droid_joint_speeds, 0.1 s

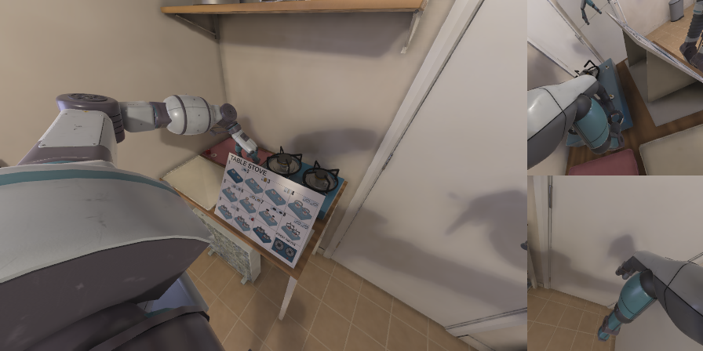R joints 86 64 -81 115 -126 68 -124, 672 -287 245, 0 0 -100, 100 0 0, 119, tips 21 -14 152, 30 130 154, 6 130 154. L joints 83 84 -91 83 129 -65 -89, 538 608 139, 4 1 -100, -29 96 0, 16, tips 24 -33 133, 26 -82 135, 9 -56 80. Torso joints 562. Base. Head 45 42. Camera 96 59 689, 53 53 -67, 71 -71 0

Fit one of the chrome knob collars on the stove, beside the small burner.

[-0.01, 0.00, -0.01, 0.00, -0.01, 0.00, 0.01, 0.00, 0.000, 0.000, 0.000, 0.000, 0.000, 0.000, 0.000, 0.000, 0.000, -0.06, -0.17, 0.09, 0.31, -0.21, 0.11, 0.11, 0.91, 0.000, 0.000, 0.000, 0.000, 0.000, 0.000, 0.000, 0.000, 0.000, 0.004, 0.000, 0.000, 0.00, 0.00, 0.00]
